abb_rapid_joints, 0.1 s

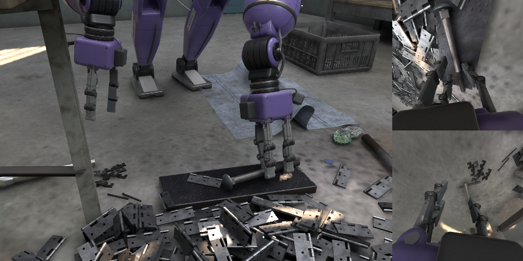R joints 30 23 5 100 8 -84 -54, 444 -336 143, 0 -18 -98, 89 -46 9, 60. L joints 89 14 -79 27 39 -32 -23, 702 2 45, 36 -3 -93, -93 -7 -35, 42. Torso joints 23. Camera 1181 -395 452, -81 35 -47, 40 92 0
T_ROB_R: MoveAbsJ [30.5,22.7,5.4,100.1,8.0,-84.3,-54.1], vmax, fine, tool0;
T_ROB_R: g_MoveTo 60.3;
T_ROB_L: MoveAbsJ [88.7,14.5,-79.0,27.4,39.2,-31.5,-23.3], vmax, fine, tool0;
T_ROB_L: g_MoveTo 41.9;
Set_torso [23.1];

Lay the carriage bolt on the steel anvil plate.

T_ROB_L: MoveAbsJ [88.3,18.6,-79.3,36.0,36.2,-34.9,-18.9], vmax, fine, tool0;
T_ROB_L: g_MoveTo 47.1;
